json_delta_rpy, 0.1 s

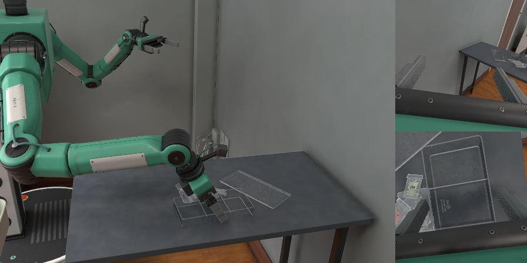R 541 -747 777, 50 0 -87, -1 -100 -1, 110. L 604 47 1015, 56 -82 -7, -83 -56 -7, 110. Camera 232 -1520 1372, 29 86 -42, 95 -30 2

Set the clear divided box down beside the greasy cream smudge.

{"right": {"position": {"x": -0.1, "y": 0.2, "z": 0.6}}}
